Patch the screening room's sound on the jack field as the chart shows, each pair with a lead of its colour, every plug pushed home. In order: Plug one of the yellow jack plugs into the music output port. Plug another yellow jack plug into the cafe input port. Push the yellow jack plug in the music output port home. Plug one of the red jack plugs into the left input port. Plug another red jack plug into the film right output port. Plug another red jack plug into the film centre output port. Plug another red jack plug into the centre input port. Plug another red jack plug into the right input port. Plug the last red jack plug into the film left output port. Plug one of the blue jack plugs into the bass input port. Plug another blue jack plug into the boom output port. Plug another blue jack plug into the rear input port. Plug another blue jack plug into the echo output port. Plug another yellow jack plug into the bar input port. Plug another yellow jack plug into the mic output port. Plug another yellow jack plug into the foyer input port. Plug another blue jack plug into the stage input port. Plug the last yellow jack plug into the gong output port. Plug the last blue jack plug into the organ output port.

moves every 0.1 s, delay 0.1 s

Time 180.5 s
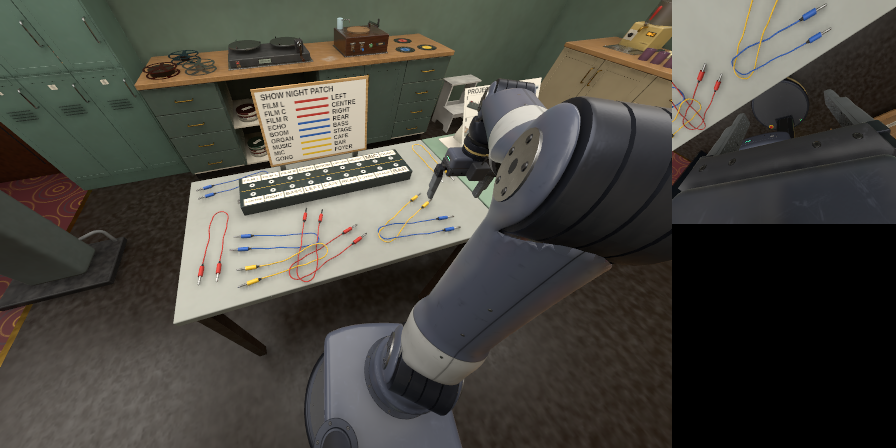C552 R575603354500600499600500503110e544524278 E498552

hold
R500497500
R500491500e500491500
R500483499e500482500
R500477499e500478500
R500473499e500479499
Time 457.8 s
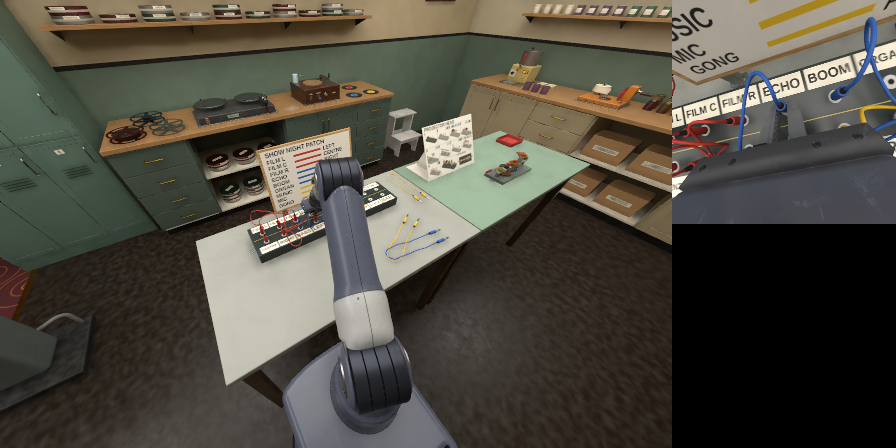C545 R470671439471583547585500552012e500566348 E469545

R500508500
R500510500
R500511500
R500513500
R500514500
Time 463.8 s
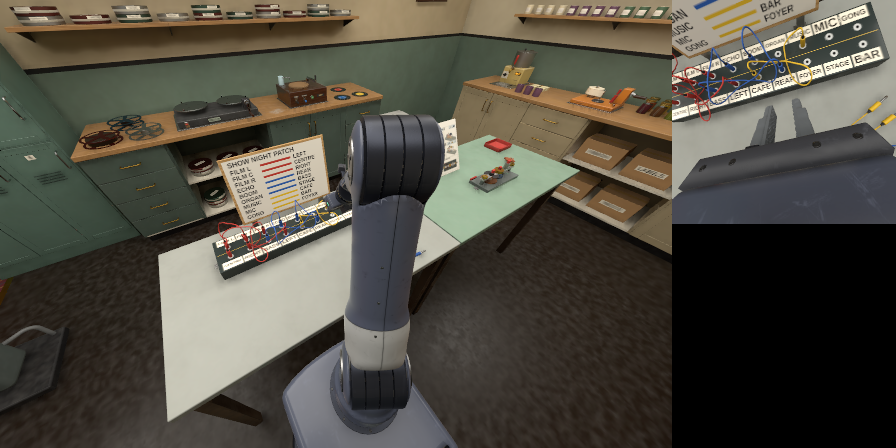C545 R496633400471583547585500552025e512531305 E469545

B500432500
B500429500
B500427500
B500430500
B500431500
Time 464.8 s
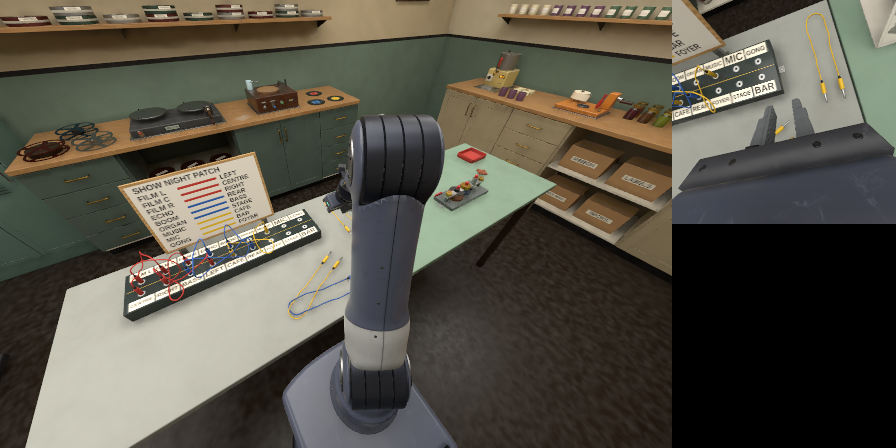C545 R496633400471583547585500552025e515531306 E469545

B500455500
B500461500
B500467500
B500475500
B500482500
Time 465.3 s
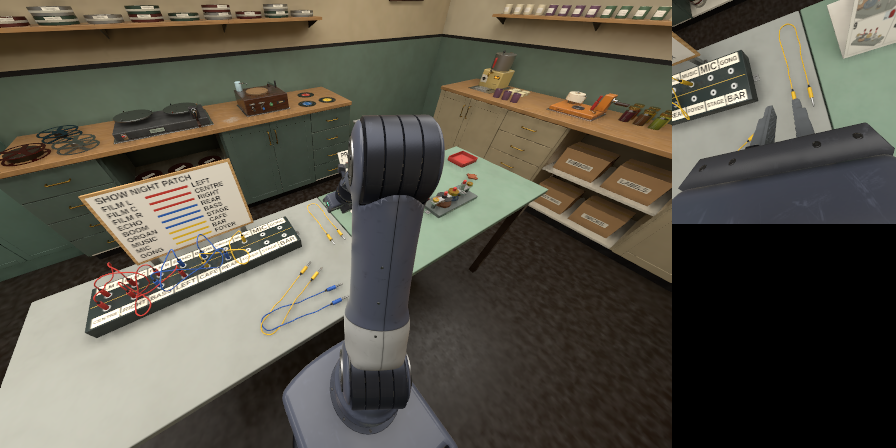C545 R496633400471583547585501552025e513531305 E469545

B500489500
hold
hold
hold
hold
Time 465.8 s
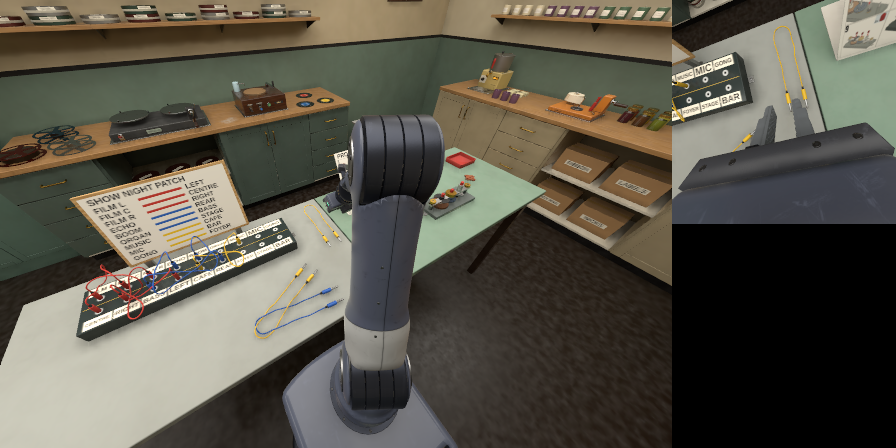C545 R496633400471583547585500552025e515531306 E469545

hold
R498499501497498500504
R495499503493497501500
R492501507488495500500
R490503510485494498500
R489506512483494496500
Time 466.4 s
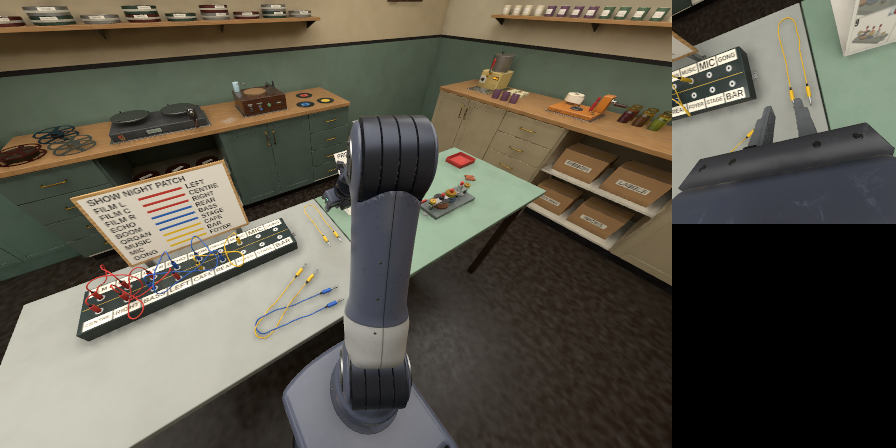C545 R493633403469589534582507556029e514534314 E469545

R489509513482494494500
R490513513483496492500
R490516513484497491500
R491519513485498490500
R492522513486499488500
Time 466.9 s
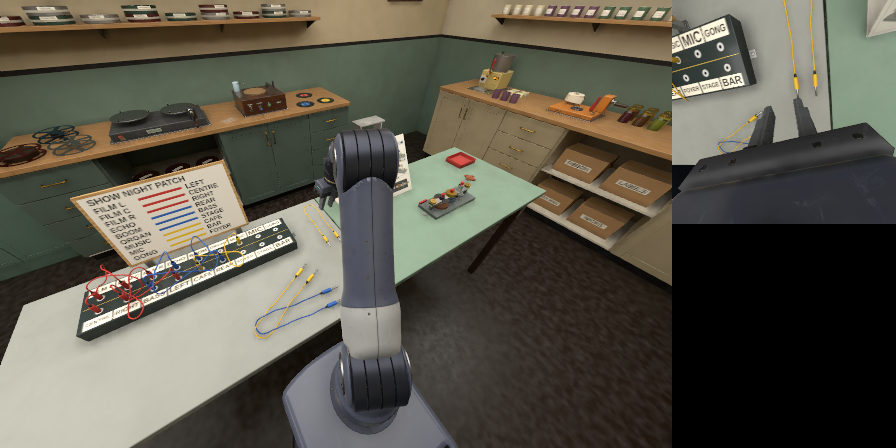C545 R488640410480598501579515559029e508549335 E469545

R493525512486500487500
R493528510487501487500
R495530508489502487500
R497531506490503486500
R498531504492503487500
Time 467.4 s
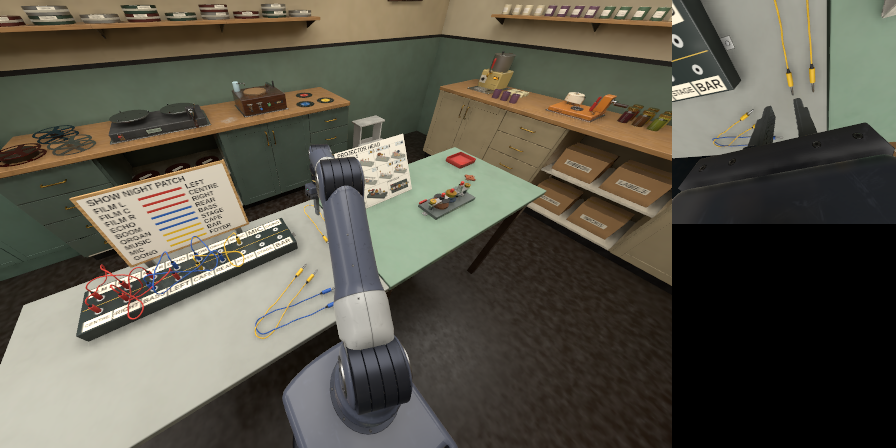C545 R484653415502598478583510555029e500569349 E469545

R499529503493503489500
R500522501495502492500
R501514500498502495500
R501506499
R500502499
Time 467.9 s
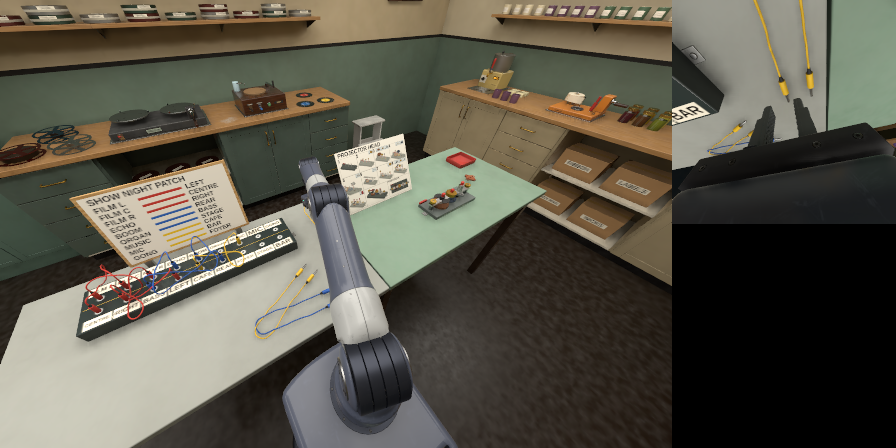C545 R484667417519592467587500550029e494590357 E469545

R500500499
hold
hold
R502505497499500500496
R503513494
R505521491500500500500
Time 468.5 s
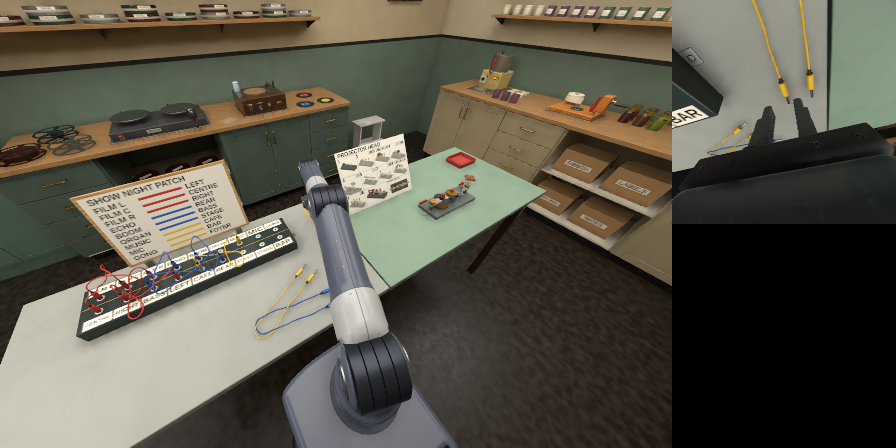C545 R484669416519592466587501550025e494591357 E469545

R506526488
R506529488
R506529489
R505524492
R503517495
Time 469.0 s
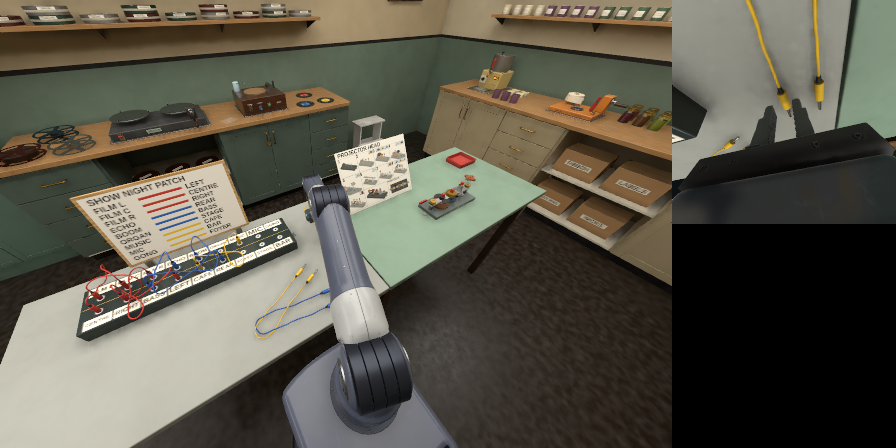C545 R487684411519592466587501550025e495591358 E469545

R502509497
R501504499
hold
hold
R500501499500500500475
